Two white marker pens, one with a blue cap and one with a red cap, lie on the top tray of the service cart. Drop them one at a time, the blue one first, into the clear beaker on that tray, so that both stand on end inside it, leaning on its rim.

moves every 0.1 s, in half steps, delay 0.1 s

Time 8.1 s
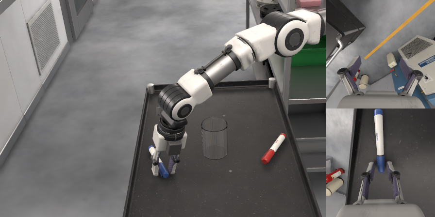C531 R485685479479597511594517528032e566608505 L618610351500600500566500425096e678553403

hold
hold
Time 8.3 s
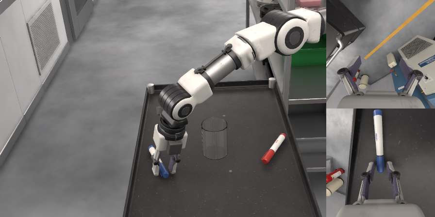C531 R486685479479597511594517528032e566608506 L618610351500600500566500425096e678553403

R506498500500500500468
hold
R506498502
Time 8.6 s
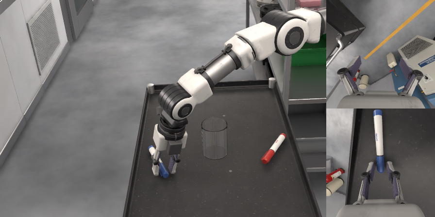C531 R486686479479597511594517528023e566608505 L618610351500600500566500425096e678553403

hold
R506494504
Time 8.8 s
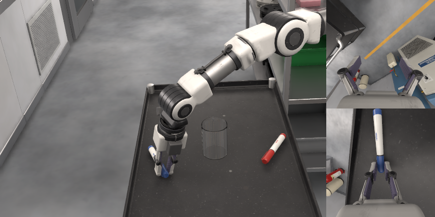C531 R486686479479597511594517528018e566608505 L618610351500600500566500425096e678553403

R506482502
R508466502498500500500
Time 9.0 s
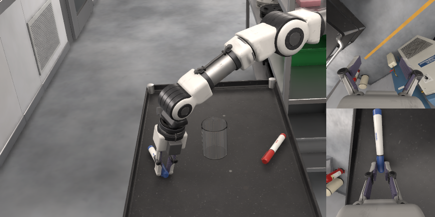C531 R486685479479597511594517528018e566607506 L618610351500600500566500425096e678553403

R512440504492500498500
R518418506482500494500
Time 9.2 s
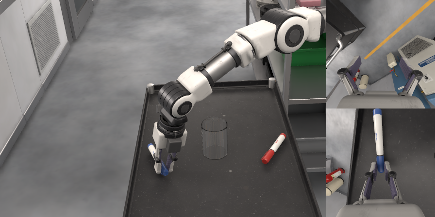C531 R486682479479597510594517528018e566601507 L618610351500600500566500425096e678553403

R522406508472498489500
R526408511466498485500
